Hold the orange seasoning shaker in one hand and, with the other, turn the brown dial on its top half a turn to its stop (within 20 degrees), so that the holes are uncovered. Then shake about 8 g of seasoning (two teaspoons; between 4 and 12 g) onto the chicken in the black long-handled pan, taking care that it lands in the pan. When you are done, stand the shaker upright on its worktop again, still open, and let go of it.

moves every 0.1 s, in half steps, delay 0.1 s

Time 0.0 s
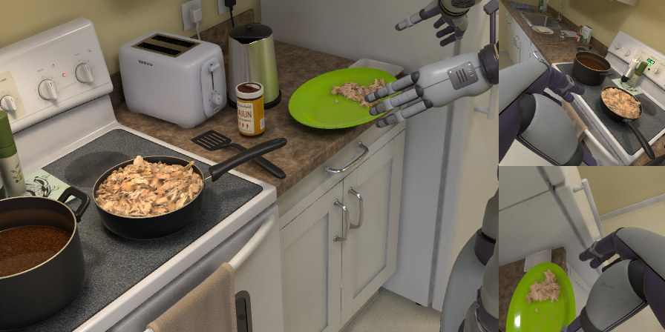C532 R589652637443561555581530551106t516488636i528615637m505616638r482616634 L559637529457561567584501554106t517512636i528385637m506384638r482384634

hold
R485510505502496499500t500502501i500497501r500495500
R460524515504492500500t500510503i500495502m500497501
R434538525506486499500t500502501i500498501m500497500r500498500
R415550532509480500500t500507502i500498501m500498500r500499500
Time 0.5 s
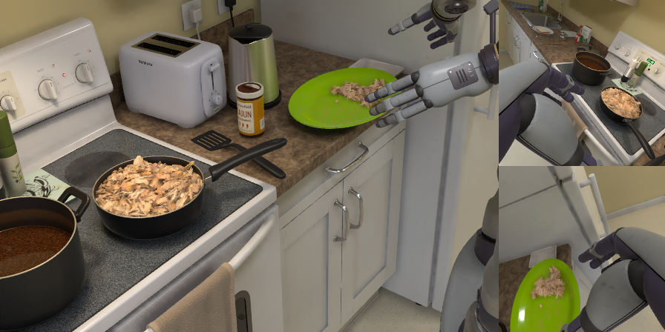C532 R581657640440560553578528556102t516494637i528611639m505614638r483611634 L559637529457561567584501554106t517512636i528385637m506384638r482384634

R404558535509476500500t500516503i500493502m500496500
R400560537509474500500t500498500i500499500m500501500
R400560537511472499500t500505501i500496501m500496500
R400560537512470501500t500490498i500503499m500499500
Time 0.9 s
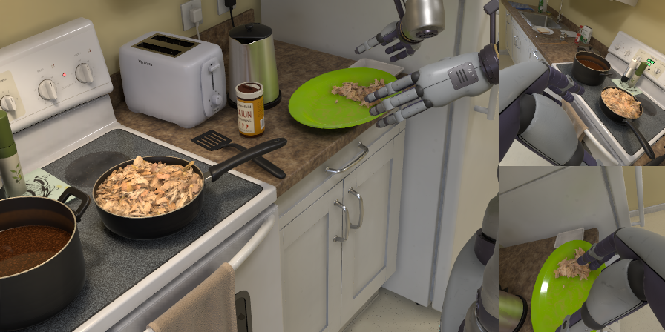C532 R559670647431557545566523572095t516498638i528608639m506612638r483611634 L559637529457561567584501554106t517512636i528385637m506384638r482384634

R402558536513468500500t500501500i500501500m500498500
R402558536513466500500t500509501i500497501m500497500
R400560537515464499500t500496499i500502499m500501500
R400560537516462501500
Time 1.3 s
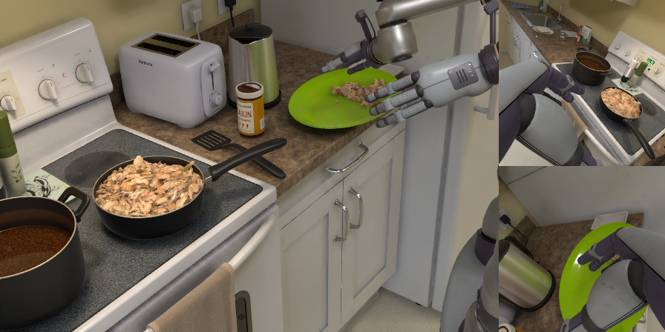C532 R538683654422553532546515588090t516502639i528607640m506609638r483611634 L559637529457561567584501554106t517512636i528385637m505384638r482384634

R401556534518456500500
R408552531521452501500i500501499
R423544524518458500500
R443534514511472499500
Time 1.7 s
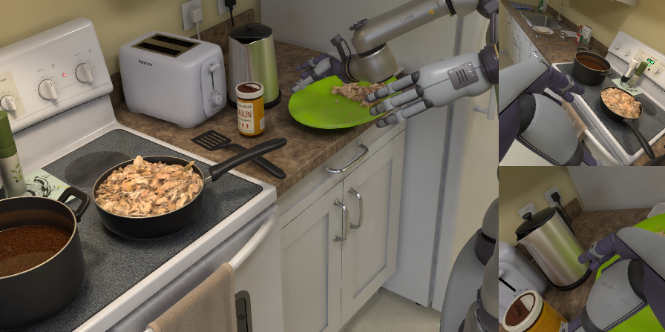C532 R518695660414551511514503599101t516493637i528610638m505611638r483611634 L559637529457561567584501554106t517512636i528385637m506384638r482384634

R468518507507486501500
R487506502503494501500
hold
hold
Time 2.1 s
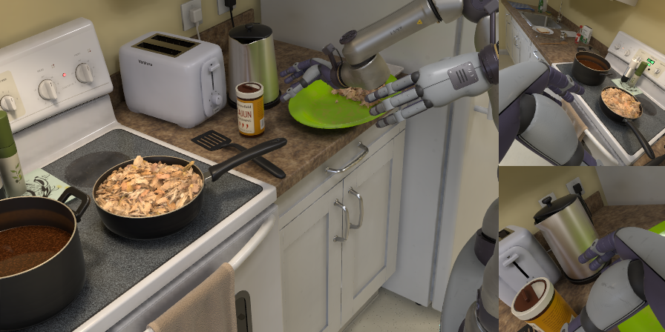C532 R514697660414550506508500600102t516493637i528610638m506611638r483611634 L559637529457561567584501554106t517512636i528385637m506384638r482384634

R496502500i500499500
R478512500t500504500i500495500m500496500r500495500
R457522498
R440534500i500495500m500496500r500495500
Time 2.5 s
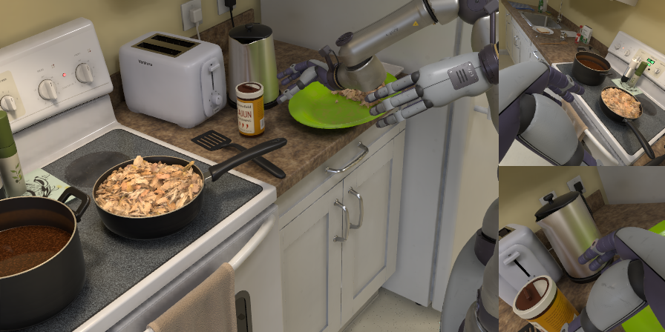C532 R509700660414550506508500600095t516496637i528606638m505608638r483607634 L559637529457561567584501554106t517512636i528385637m505384638r482384634

R427542500t500503500i500495500m500496500r500495500
R425542500t500503500i500495500m500496500r500495500
R433536503t500503500i500495500m500496500r500495500
R452528505t500503500i500495500m500496500r500495500
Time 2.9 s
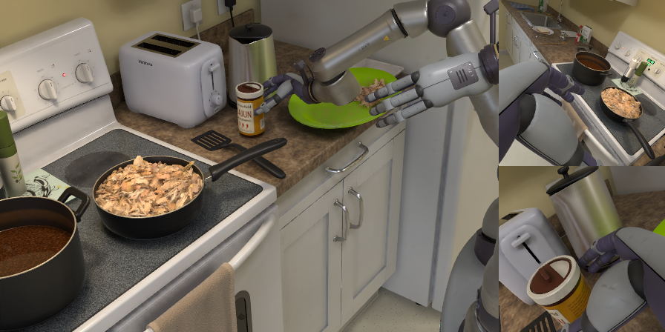C532 R494708660414550506508500600086t516500637i527600638m505604638r484602634 L559637529457561567584501554106t517512636i528385637m505384638r482384634

R470518503t500503500i500495500m500496500r500495500
R487508502t500503500i500495500m500495500r500495500
R496502500i500495500m500495500r500495500
R500498500t500502500i500495500m500495500r500495500
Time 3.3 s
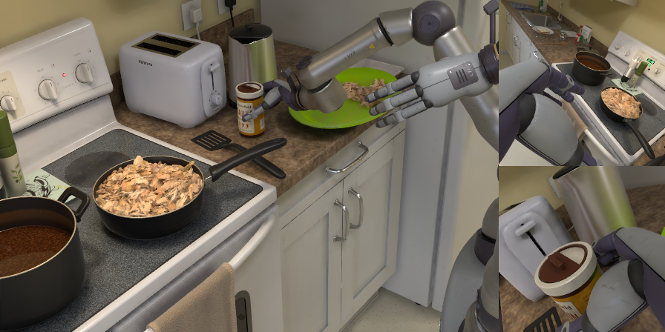C532 R489711661414550507508500600076t516503637i526594638m505598638r484595634 L559637529457561567584501554106t517512636i528385637m506384638r482384634

Rt500502500i500495500m500495500r500495500
Rt500502500i500500499m500495500r500495500
Rt500503500i500502500m500495500r500495500
Ri500502500m500495499r500495500 Lm500510501r500503501
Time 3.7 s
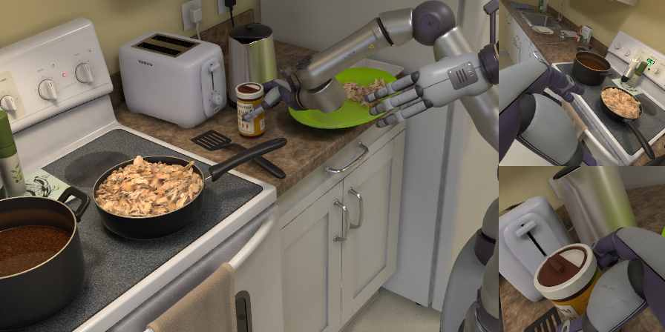C532 R489711661414550507508500600070t516506637i526592638m505592638r485590634 L559637529457561567584501554106t517512636i528385637m506384638r482384634

Rt500503499m500494499r500495500 Lm500532498r502521501
Rt500503500m500495500r500495500 Lm500559483r505561488
Rt500499500i500499500m500501500r500499500 Li500501500m500562468r506571470
Rt500504500i500497500m500501500r500499500 Lm500544464r504555459
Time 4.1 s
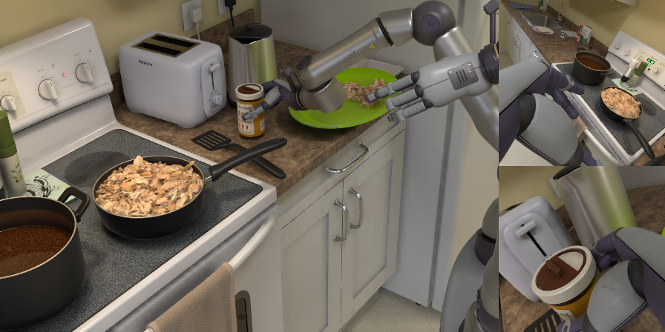C532 R489711661414550507508500600068t516506637i526593638m506588638r485585634 L559637529457561567584501554082t516512636i528385637m505443623r487442624

Rt500504500m500500499 Lr502527466
Rt500505500 Lm500506490
Rt500505500i500498500m500497500 Lm500502497r500504492
Rt500507500i500497500
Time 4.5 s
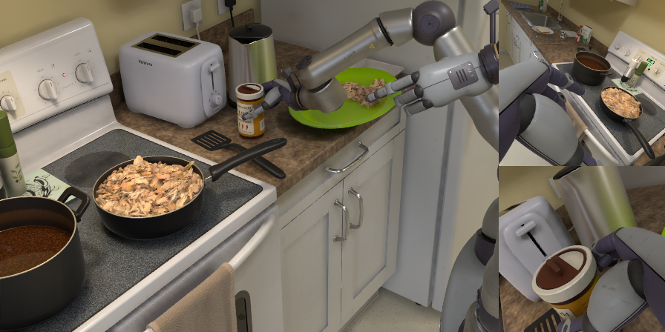C532 R489711661414550507508500600065t517508637i526590638m505588637r485586634 L559637529457561567584501554071t517512636i528386637m505463600r489469590

Rt500516499i499492499m500494499r500497499 Lm500501499
Rt501525497i499488498m500492498r500496499 Lr500500499
Rt501525497i499489499m500491498r500495499
Rt500527497i499488499m500488498
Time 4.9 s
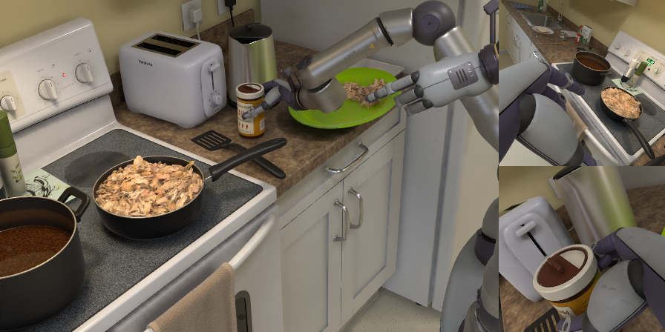C532 R489711661414550507508500600060t518510637i526585637m505588638r485586634 L559637529457561567584501554071t517512636i528386637m506464599r489469588

hold
R500492500t500527496i499488498 L492504502503498496500t500495501i499508501
R499476498 L474510506506492490500t500490501i499514501
R501448493 L456518510511484486500t500488501i499514501
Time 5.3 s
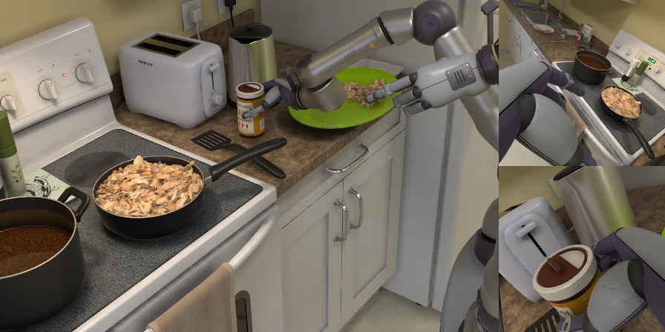C532 R489708661414550507508500600060t517510637i526585638m506587638r485586634 L557639530457561567583497556062t517507637i528394638m505464599r489469588

R504416480 L440526518515478480500t500488500i499511500
R504398463507492501500 L433530521517474476500t500490499i499511491
R505396442524478504500 L434530525520472473500t500490494i499510486
R509404422536470505500 L437530526520472473500t500489486i499511477
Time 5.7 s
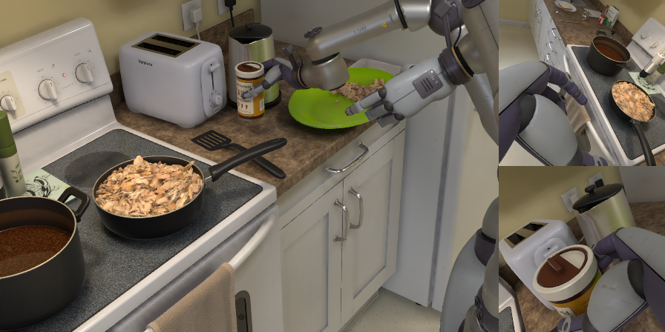C532 R490688653413549505501492600059t517510637i526585638m505587638r485586634 L543645535456560567569475568039t517492635i526410631m506464599r489469588

R511420408538466506500 L440530528520474473500t500487481i499511483
R513434396537466507500 L444528531520474473500t500489484i499511490
R514448389537466507500 L451526532518472473500t500490490i499511498
R513460383537466507500 L455528535519472475500t500491495i499511500
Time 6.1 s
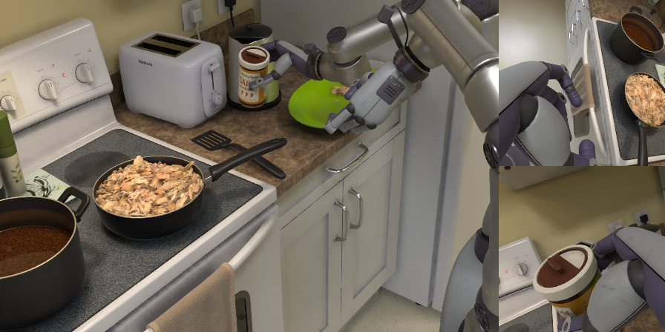C532 R493673630411544495477464590059t517510637i526585638m505587638r485586634 L530651541455560566546452575016t517477616i525424614m506464599r489469588

R513472379537466507500 L458528538521472474500t500489497i500505500
R512484377536468505500 L463526538520474473500t500493499i500503500
R512492377534468506500 L468526540518474473500t500498499i500504498m500501498r500500498
R511500375537466507500 L473526542520472473500t500504500i500502500m500500499r500501500
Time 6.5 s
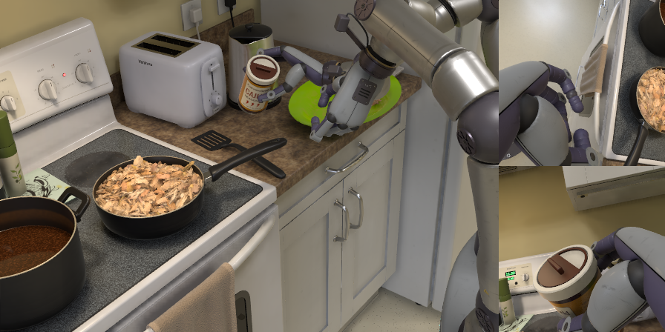C532 R497669603411543485460440569059t517510637i526585638m505587638r485586634 L521657550453559566519434573004t517468613i525431614m505464598r489469588

R513510379538464506500t499528496 L477524544521474474500t500498500i500501500m500499500r500500501
R511520388537464507500 L481522544516480479500t500497499i500503499m500499500r500501500
R509522412531470505500 L487520542508490489500t501491497i500509495m500502496r500501496
R505518440521480503500 L491516533t500498500i500500501m500500501r500499500
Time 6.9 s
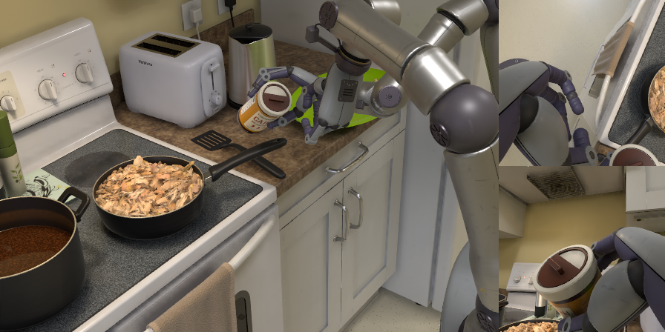C532 R500672579414544475449423539059t517510637i526584638m506587638r485586634 L517662559452559565498425566000t518465612i524436612m506464597r489470587

R501510475510490502500 L496508515i500497502r500499501
R500504496
Lr500500501
Li500499500
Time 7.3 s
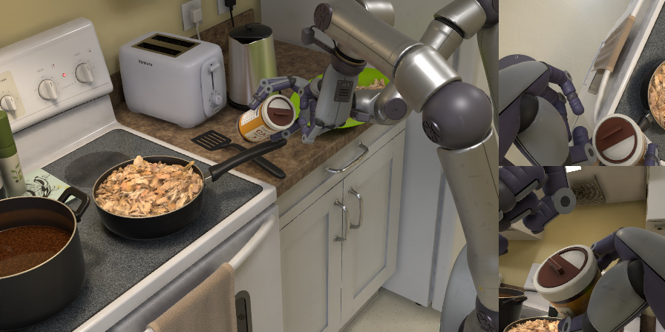C532 R500673575415545473448421533059t517510637i526584638m506587638r485586634 L517663561452559565498425566000t517465613i525433614m506463599r489469588

hold
hold
R499498503
hold
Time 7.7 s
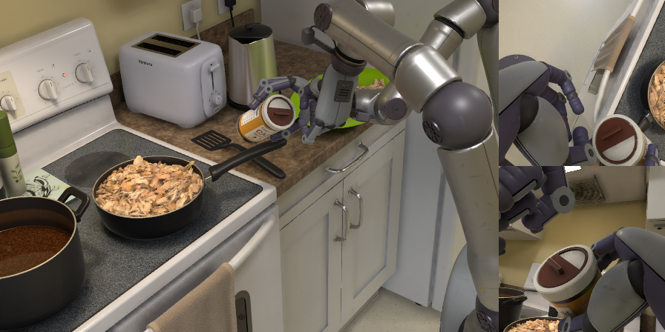C532 R500673575415545473448421534059t517510637i526584638m506587638r485586634 L517663561452559565498425566001t517465613i525433614m506463599r489469588

hold
R500500500
hold
hold
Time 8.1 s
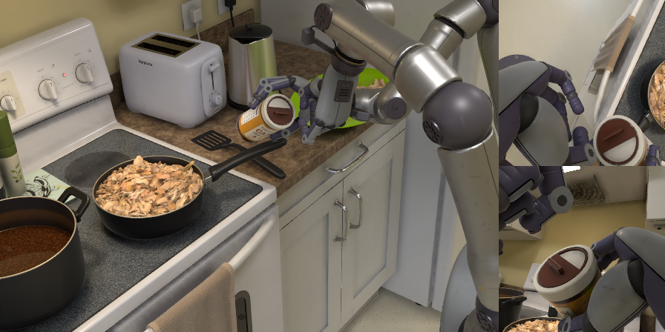C532 R500673575415545473448421534059t517510637i526584638m505587638r485586634 L517663561452559565498425566001t517465613i525433614m505463599r489469588

hold
hold
hold
hold
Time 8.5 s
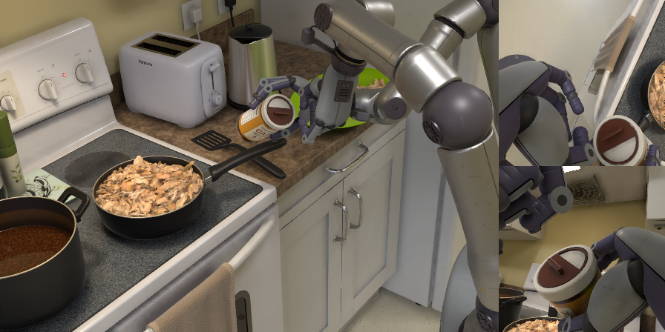C532 R500673575415545473448421534059t517510637i526584638m505587638r485586634 L517663561452559565498425566001t517465613i525433614m506463599r489469588

L483502515498500501500
L465504530496500502500
L455512541496502502500
Rt498528496m500488497 L458518542496502502500
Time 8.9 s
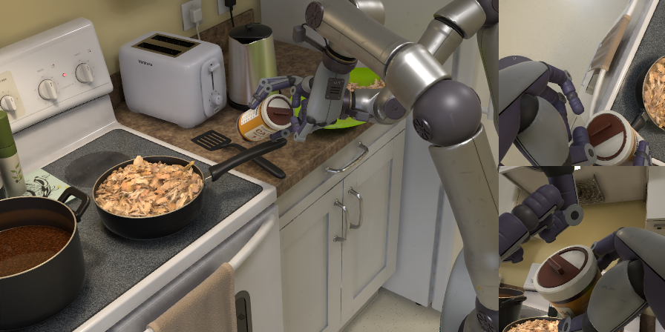C532 R500673575415545473448421534059t517510637i526584638m505587638r485586634 L511664566452560564499426567001t517465613i525433614m506463599r489469588

L469518533
L484512519
hold
hold
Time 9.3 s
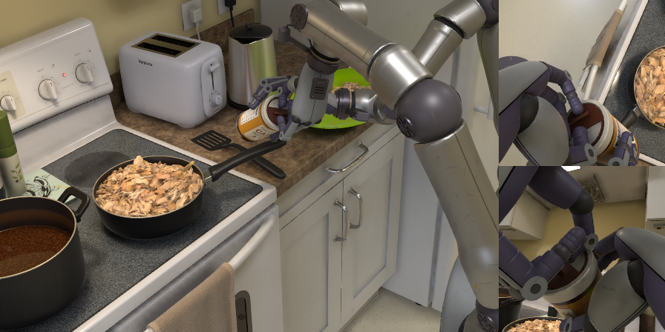C532 R500673576415545474448421534059t515510637i525584638m506587638r485586634 L506667571452560564499427569000t517465613i525433613m505463599r489469588

hold
Rt502527496 Li500499502
L499502503
Lt500495500i500504501
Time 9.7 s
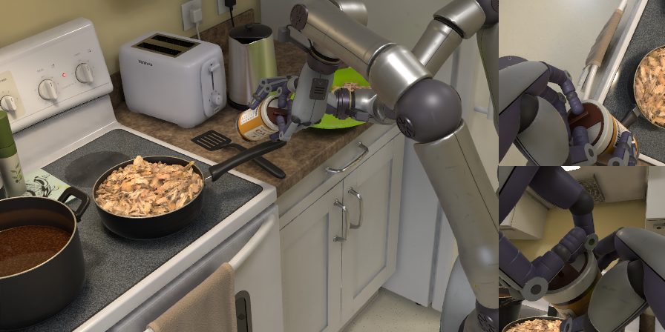C532 R500673576415545474448421534059t515510637i525584638m506587638r485586634 L506667571452560564499427568000t517465613i525433613m506463599r489469588

L500500500
Li500504501
L500500500t500498500i500499501
hold
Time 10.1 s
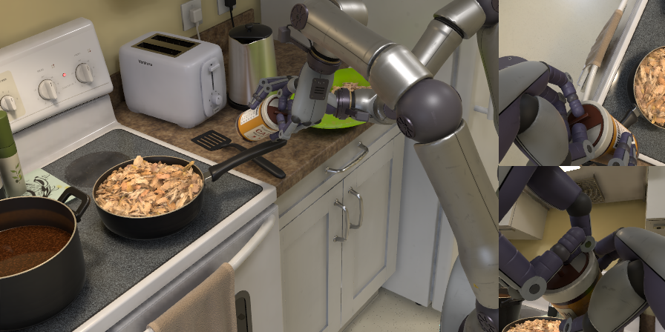C532 R500673576415545473448421534059t515510637i525584638m506587638r485586634 L506667570452560564499427568000t517460613i524437613m505463599r489469588

Lt500498500
Rt502528497i500490499 Lt500498500
Lt500497500
L500502500492510511500
L498502501480526527500t500498500
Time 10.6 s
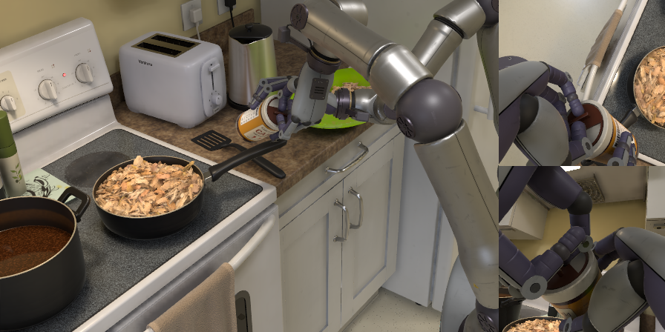C532 R500673576415545473448421534060t516510637i525584638m505587638r485586634 L506667570452560564501427569000t517457613i524436613m505463599r489469588

L497500499471538541500
L495500498465546548500
L495500498461550554500t500499500
L495500498459552557500
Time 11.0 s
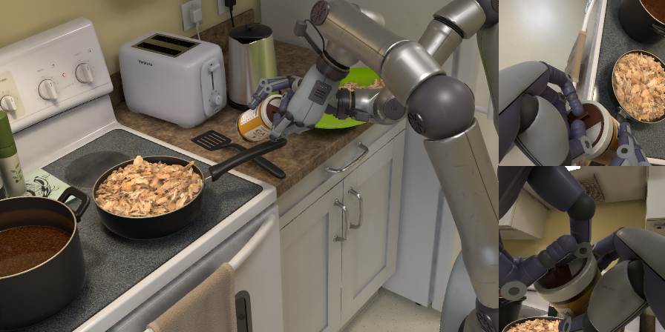C532 R500673576415545473448421534060t516510637i526585638m505587638r485586634 L506667570452560564542451577000t517456613i524436613m506463599r489469588

L496500500457554558500t500501499i500502499m500501499r500500499
L494498501453556560500t501495496i500507496m500502495r500501496
L494496501452558563500t502490493i499511493r500502495
L494496501453560564500t502489493i499510493m500502495r500501495
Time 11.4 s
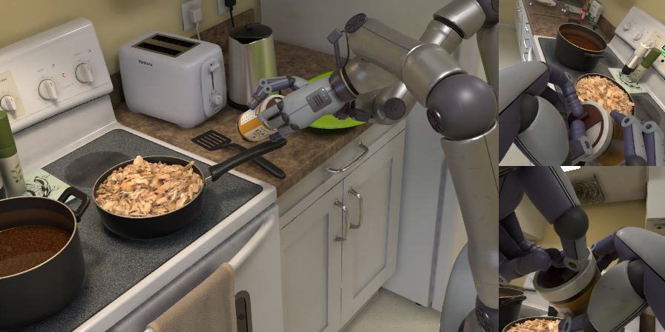C532 R500673576415545473448421534060t517510637i526585638m506587638r485586634 L505666570452560564581503558000t517456611i524439612m506465596r489470586

L496496502453560564500t502489494i499509494m500502495r500501495
L495494504451560565500m500502495r500501495
L495494504453560564500m500502495r500501495
L497494504455558564500m500501495r500501495
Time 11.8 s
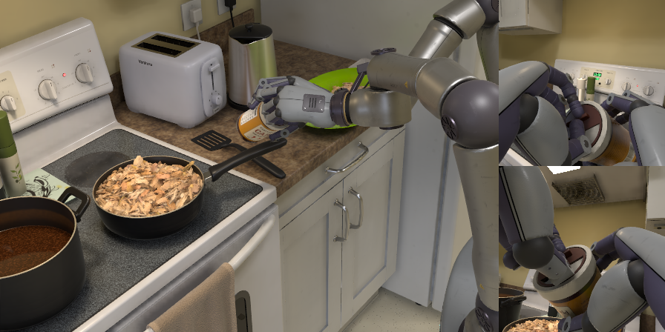C532 R499673576415545474448421534060t517510637i526585638m505587638r485586634 L504665571452560564582557507000t517455611i524439612m506467590r489471579

Rt500527496i499488498r500496500 L497494504456556561500m500501495r500501495
L498494505459554557500m500501495r500500495
L498496505462552556500m500501495r500500495
L498494505465548552500
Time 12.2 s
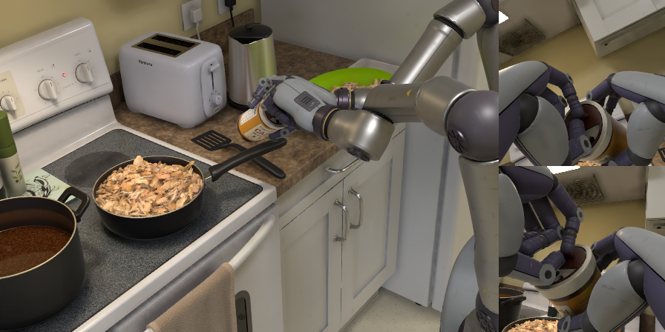C532 R500673576415545474448421534059t518511637i526586638m506587638r485586634 L505664571452560564542579456000t517455611i524440612m505468584r489472573

L498494505467544547500t502489493m500500496
L501494506470542543500
Rt498526496i499487498 L500496504478532533500
L499498503490516516500
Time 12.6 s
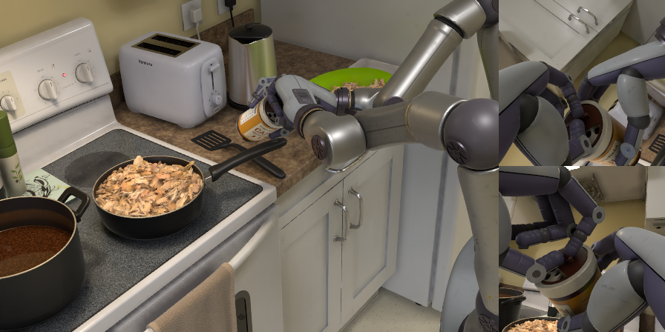C532 R500673576414545474448422534059t519511637i526586638m506587638r485586634 L505664572452561563496571430000t517456611i524439612m505469579r489472571

hold
hold
Lt501490495i499507496
L498496501t500497499i500502499
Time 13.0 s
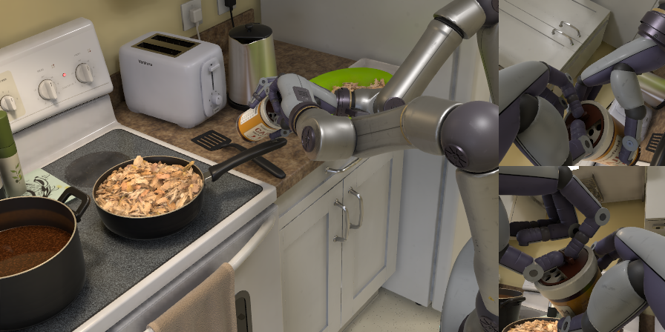C532 R500673576414544474449421534059t518511637i526585638m506587638r485586634 L505664572452561563491569428000t518457612i524439612m506469579r489472571

Lt500501500i500499500
L498494501t500501500i500499500
Lt500502500i500498500
Rt498527496i500488498 L499494498t500502501i500497500
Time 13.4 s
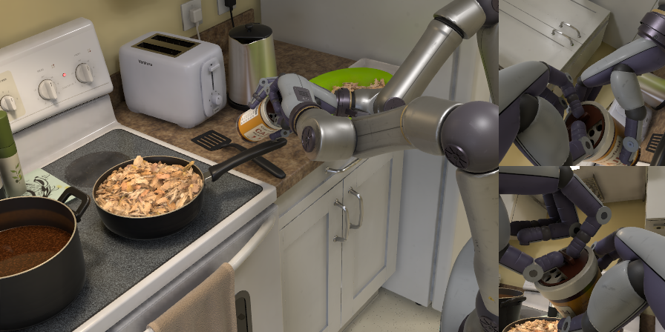C532 R500673576414544473449421534060t518510637i526585638m506587638r485586634 L506664572452560564491569428000t518458612i524438613m505469579r489472571

L506486488t499506501i500494500m500500503r500500503
R496500500503500501500 L515476471t499514500i501489501m500498510r500499510
R469502504505500502500 L522466440495496498500t499516502i501485501m500498510r500499510
R437504508509500500500 L526460415488492497500t500511503i501488501m500497510r500498510
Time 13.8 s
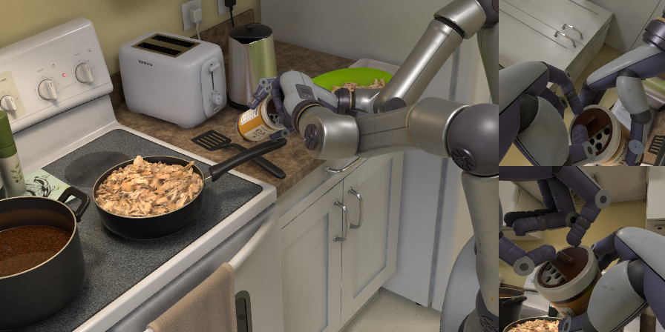C532 R499673576414545474449421533059t517510637i526585638m506587638r485586634 L508660567452560563491569428004t517468613i525428613m505468585r489472577

R408504511513500500500 L519466411485492496500t500507503m500497510r500498508
R389504513519500502500 L509478421485492496500m500497508r500498506
R378506514521500503500 L501488433485492496500i500499500m500498505r500499504
R379504516520500504500 L498492445488494497500
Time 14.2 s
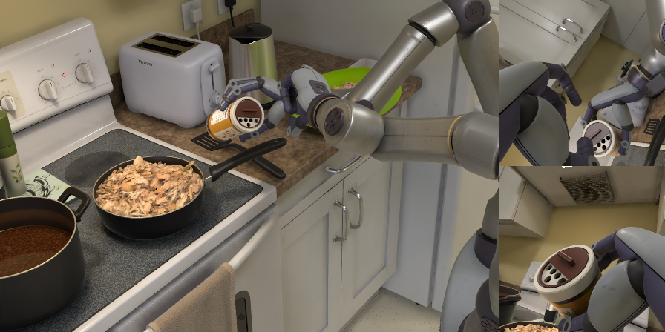C532 R478675578414547478449417523059t516510637i526585638m506587638r485586634 L511654548449568553498561421020t517478616i526419614m505464597r489470587

R376504515521500503500 L495498447490494498500m500500501
R376502515526500503500 L493500444490494498500m500500501
R378500514530500503500 L488502433488494497500
R380498513535500503500 L481508418485494496500
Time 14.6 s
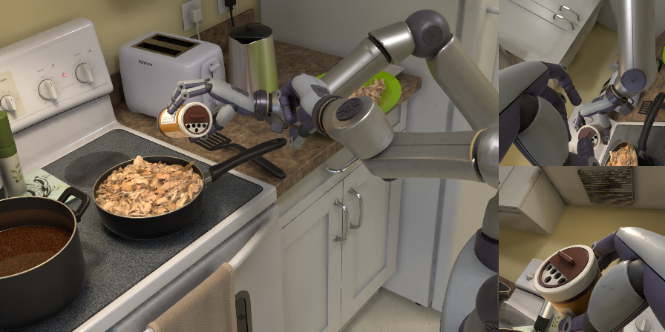C532 R451676581414549486450414508059t516510637i526585638m506587638r485586634 L509653535447572545503554416020t517478616i526419614m505464598r489469588

R392492510540500505500 L476514403484492494500
R404490508547500506500 L470518395484492494500
R430488502554500507500 L470518410485492496500
R457488498559498507500 L476514436490494498500
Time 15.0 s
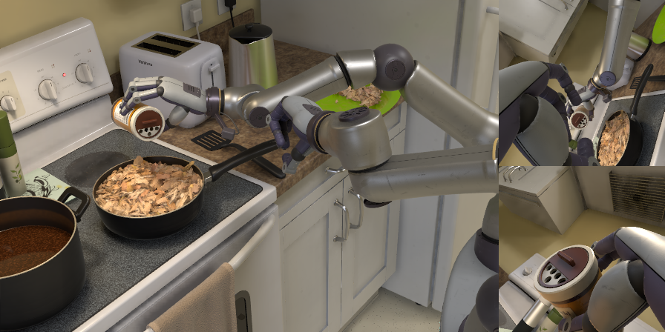C532 R428675583413549501452415479059t516510637i526585638m505587638r485586634 L503657513447578533510544411020t517478616i526419614m506464598r489469588

R477486493559498507500 L488508466495498498500
R489490490561498506500 L495504489497500499500
R496492487562498508500 L500500500498500501500
R499496485561498506500
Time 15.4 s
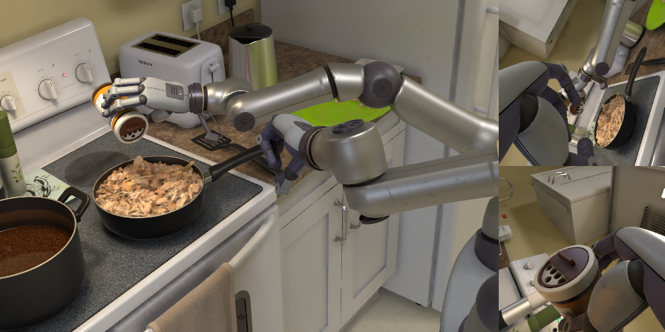C532 R424672583410539520457430442059t516510637i526585638m506587638r485586634 L501658507447580529512541410020t517478616i526419614m506464598r489469588

R499500480560498505500 L500500500
R501502479560498505500t502529496i499487498m500488498
R501504479560498505500
R503504479560498505500
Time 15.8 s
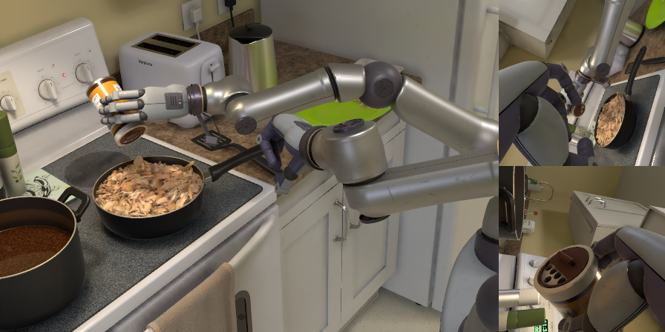C532 R424672579408523532461461416059t517510637i526585638m506587638r485586634 L501658507447580529512541409020t517478616i526419614m506464598r489469588

R502506477560498505500
R502504477558498505500
R502502481549498505500
R501502484537500502500
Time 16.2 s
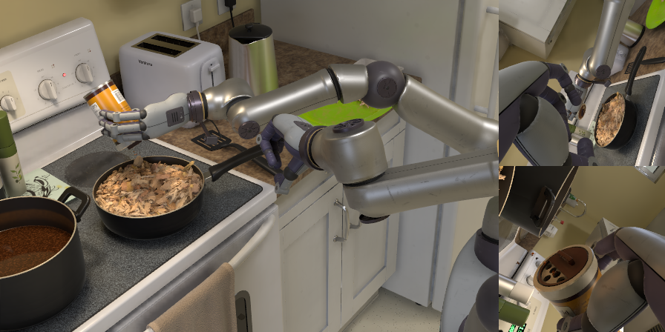C532 R424672574407503536464499407059t518510637i526585638m506587638r485585634 L501658507447580529512541409020t517478616i526419614m506464598r489469588

R500502491518500500500
R501500497
R501498502500500500500
R500498500
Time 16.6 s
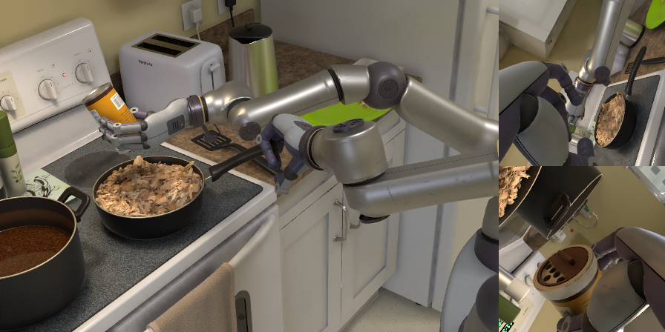C532 R424672573407498536464510407059t518510637i526585638m506587638r485585634 L501658507447580529512541409020t517478616i526419614m506464598r489469588

hold
hold
hold
R500394500500502527500
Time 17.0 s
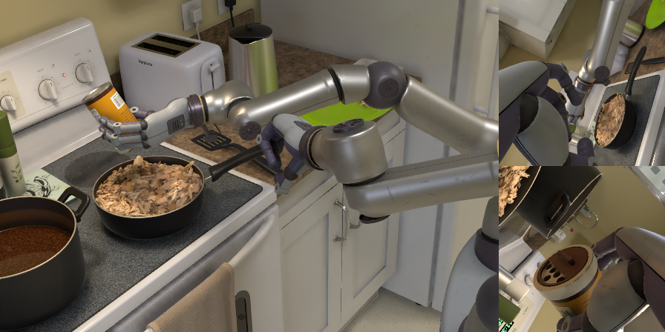C532 R424672573407498536464510407059t518510637i526585638m506587638r485585634 L501658507447580529512541409020t517478616i526419614m505464598r489469588

R500322500500504547500
R502450499501502511500
R498622501501498469500
R499534503501498493500
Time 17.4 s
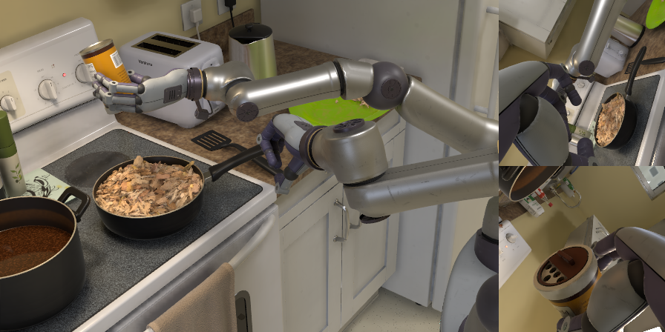C532 R424658573408488537462506408059t518510637i526585638m505587638r485585634 L501658507447580529512541409020t517478616i526419614m506464598r489469588

R502386499500502529500
R503466496499500507500
R499624498501498469500
R497536504501500493500
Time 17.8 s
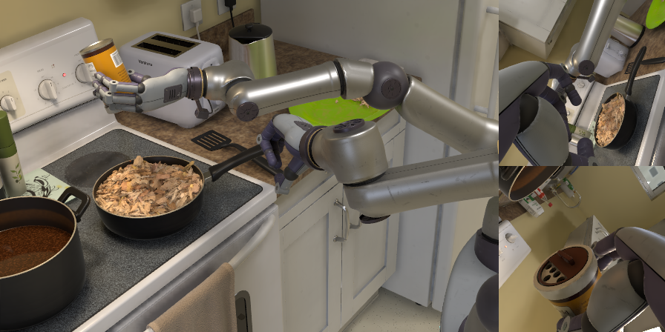C532 R424659573408488537462506408059t518510637i526585638m506587638r485585634 L501658507447580529512541409020t517478616i526419614m506464598r489469588

R502384499501502530500
R502466499499500507500
R499622498501498469500
R498536501500500491500
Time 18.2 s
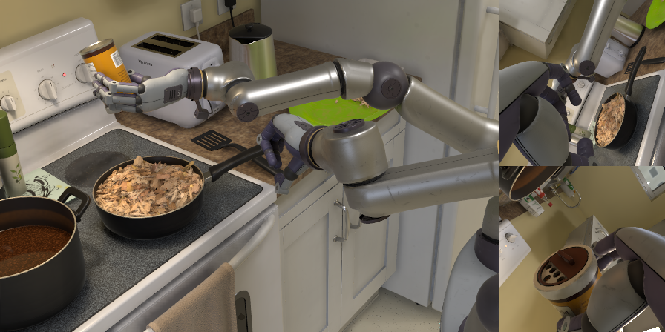C532 R424658573408487537462506408059t519510637i526585638m505587638r485585634 L501658507447580529512541409020t517478616i526419614m506464598r489469588

R502386499500502529500
R502466499499500507500
R498624501501498469500
R498538501500500491500
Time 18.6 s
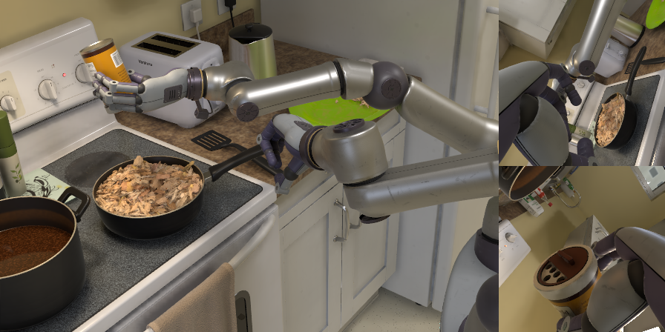C532 R424658573408488537462506408059t519510637i526585638m506587638r485585634 L501658507447580529512541409020t517478616i526419614m506464598r489469588

R502382499499502529500
R504468498498500505500t498529496r500496499
R498624501501498469500
R498538501501500493500t500529496
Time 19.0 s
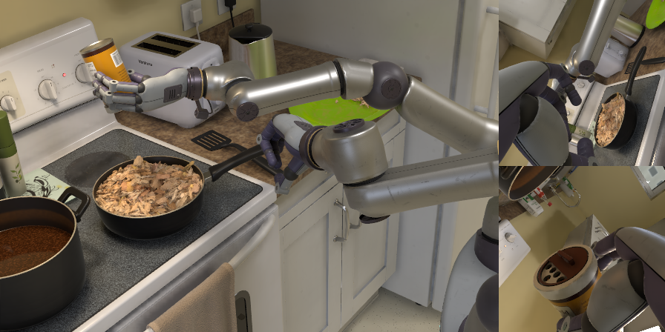C532 R424658573408488537462506408059t518510637i526585638m505587638r485585634 L501658507447580529512541409020t517478616i526419614m505464598r489469588

R500386500500502529500
R502466499501500506500
R498624501501498469500
R498534501500500491500
